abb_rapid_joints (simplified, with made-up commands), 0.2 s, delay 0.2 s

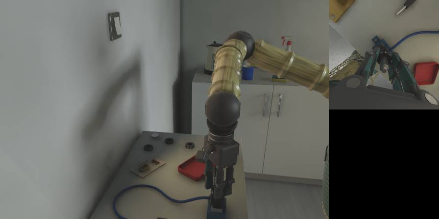R joints 110 -4 87 106 -72 -81 -127, 438 316 896, 0 0 -100, 83 -56 0, 33. Torso joints 471. Camera 221 913 1391, 50 -77 -39, -85 -53 -3
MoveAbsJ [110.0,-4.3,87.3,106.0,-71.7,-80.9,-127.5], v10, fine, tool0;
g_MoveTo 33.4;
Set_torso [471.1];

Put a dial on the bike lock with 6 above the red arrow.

MoveAbsJ [109.9,-4.3,87.2,106.0,-71.8,-80.8,-127.4], v10, fine, tool0;
g_MoveTo 53.6;
